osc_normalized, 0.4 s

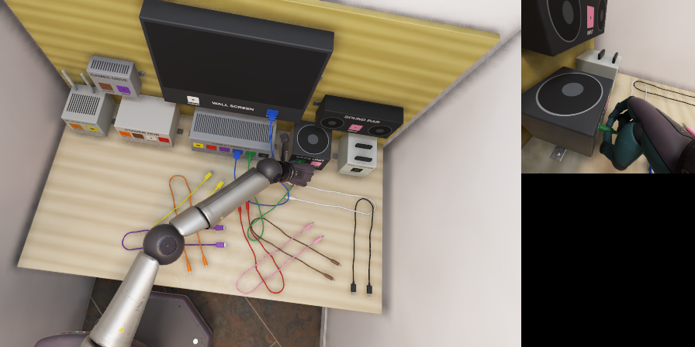R 741 -469 52, 45 -3 -89, -6 -100 0, 0, tips 17 36 106, 19 56 108, 7 45 63, -10 43 56, -22 42 51. Base. Camera 311 -265 1158, 33 -6 -94, 12 -99 11

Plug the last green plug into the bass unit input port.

[-0.016, -0.010, -0.006, 0.000, 0.000, 0.000, 0.85, -0.015, -0.109, 0.036, -0.015, 0.109, 0.051, 0.000, 0.000, 0.000, 0.000, 0.000, 0.000, 0.000, 0.000, 0.000, 0.001, 0.000, 0.001]
